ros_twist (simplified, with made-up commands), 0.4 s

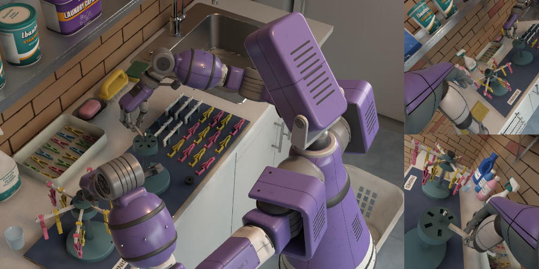R 585 -74 200, 2 6 -100, 47 88 6, 2, tips 15 38 124, 24 55 125, 6 54 125, -10 43 55. L 329 399 449, 0 0 -100, -92 39 0, 90, tips 15 6 124, 23 -99 125, 6 -99 125, -10 -40 66. Base. Camera -263 1072 1477, 35 -65 -68, -88 -48 1

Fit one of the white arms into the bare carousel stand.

right_twist: {linear: {x: 0.000, y: 0.000, z: 0.000}, angular: {x: 0.00, y: 0.00, z: 0.00}}
right_gripper: {position: 0.004}
right_thumb: {thumb_x: -0.002, thumb_y: -0.031, thumb_z: 0.009}
right_index: {index_x: 0.004, index_y: 0.015, index_z: 0.005}
right_middle: {middle_x: 0.000, middle_y: 0.018, middle_z: 0.007}
right_ring: {ring_x: 0.000, ring_y: 0.000, ring_z: 0.000}
left_twist: {linear: {x: 0.000, y: 0.000, z: 0.000}, angular: {x: 0.00, y: 0.00, z: 0.00}}
left_gripper: {position: 0.090}
left_thumb: {thumb_x: 0.000, thumb_y: 0.000, thumb_z: 0.000}
left_index: {index_x: 0.000, index_y: 0.000, index_z: 0.000}
left_middle: {middle_x: 0.000, middle_y: 0.000, middle_z: 0.000}
left_ring: {ring_x: 0.000, ring_y: 0.000, ring_z: 0.000}
cmd_vel: {linear: {x: 0.000, y: 0.000}, angular: {z: 0.000}}
